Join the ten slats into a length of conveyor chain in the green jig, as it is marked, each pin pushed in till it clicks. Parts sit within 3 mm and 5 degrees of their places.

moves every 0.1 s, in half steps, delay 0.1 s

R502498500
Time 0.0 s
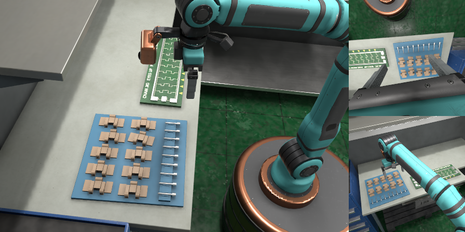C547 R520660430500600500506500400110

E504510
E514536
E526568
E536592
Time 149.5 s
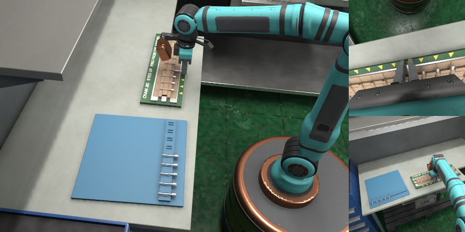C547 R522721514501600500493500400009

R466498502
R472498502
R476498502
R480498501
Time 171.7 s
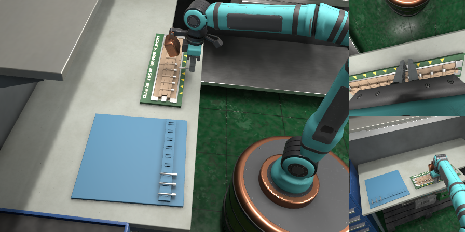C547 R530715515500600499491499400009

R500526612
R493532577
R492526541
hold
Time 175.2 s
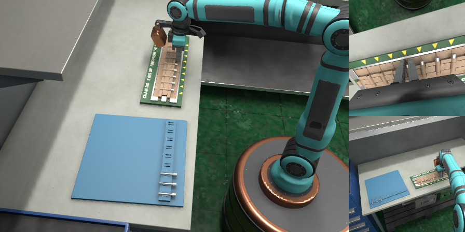C547 R517721534501600500490500401009

hold
hold
R504498500500500500514
hold
hold
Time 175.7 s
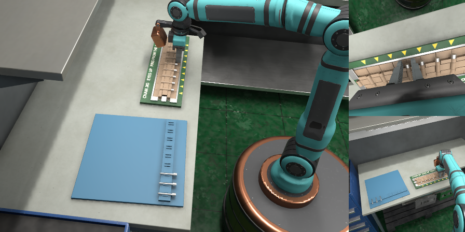C547 R517721534501600500490500400023

hold
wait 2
R502482498
R501466492
R501456472
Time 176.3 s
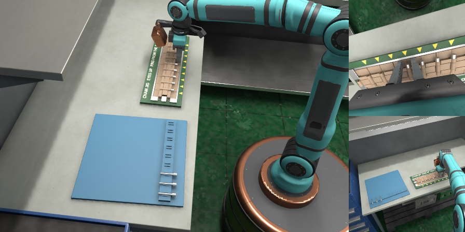C547 R518720534501600500490500401023

R500456444
R501466407
R502478377
R502488359
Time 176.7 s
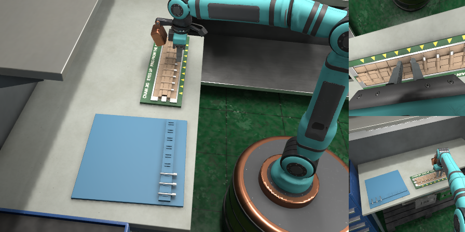C547 R517714525501600500490500401023

R501492351
R501496347
R501498347
R503498347
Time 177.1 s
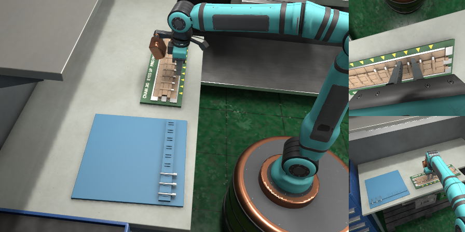C547 R517713502501600500490501400023

R501498347498502502500
R501498347
R500498345
R502500347
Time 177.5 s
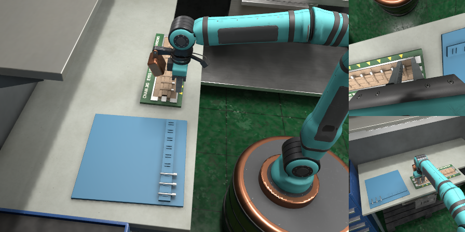C547 R517713479500600501489501401023

R502498345
R502498347
R500498347
R500498347
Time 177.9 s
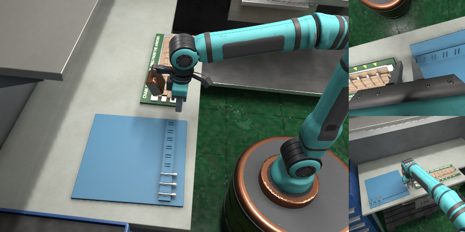C547 R517713455500600501489501401023

R500500347
R501500345
R500500347
R500498347
